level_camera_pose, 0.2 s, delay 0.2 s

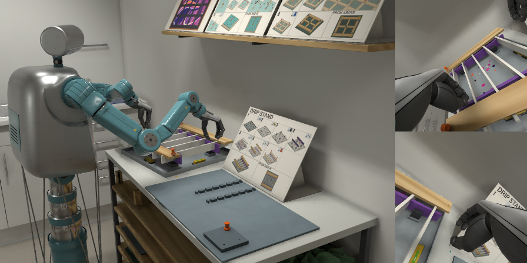R 54 549 1773, 5 100 6, 94 -7 34, 27, tips 16 26 124, 22 67 125, 4 68 125. L -266 525 1899, 0 100 0, -66 0 -75, 0, tips 14 -43 123, 21 -50 125, 5 -49 125. Base. Camera 687, -1 28 96, 100 2 0
R514637693505600506594493534027t500500500i500500500m500500500 L433631725500600500434500425000t500500500i500500500m500500500 B500500500

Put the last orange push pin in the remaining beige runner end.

R515637662502599515597495522027 Lt502491497i499509496m500503499
